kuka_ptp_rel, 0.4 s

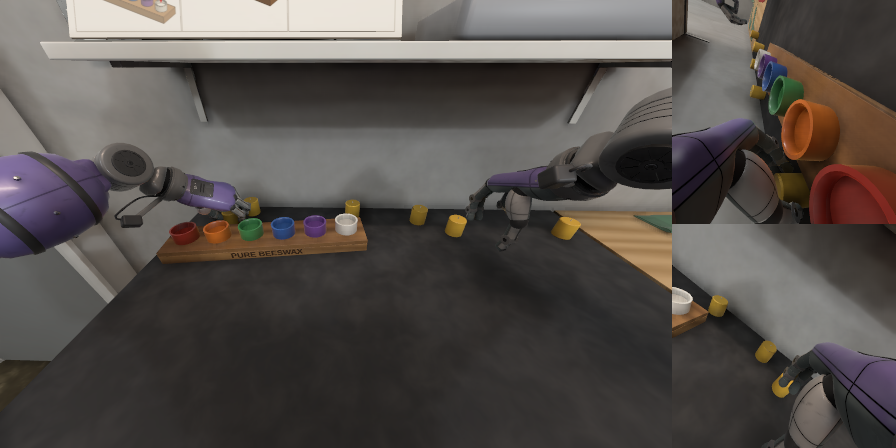R joints 140 73 -89 118 -109 68 -135, 552 -275 96, 8 0 -100, 99 8 8, 65, tips 15 6 124, 24 87 125, 6 86 125, -10 41 66. L joints 119 55 -78 78 107 -49 -81, 692 263 31, 58 8 -81, -13 99 0, 34, tips 15 -21 125, 23 -69 126, 6 -70 126, -10 -40 66. Torso joints 237. Base. Head 0 35. Camera 223 0 335, 82 0 -57, 0 -100 0

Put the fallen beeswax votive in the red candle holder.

R: GRIP(65.0)
L: GRIP(16.8)
L: SET_thumb({thumb_x 0.9, thumb_y -16.0, thumb_z -2.4})
L: SET_index({index_x -0.9, index_y 5.1, index_z -1.8})
L: SET_middle({middle_x 0.0, middle_y 7.5, middle_z -1.5})
L: SET_ring({ring_x 0.0, ring_y 0.7, ring_z -3.6})
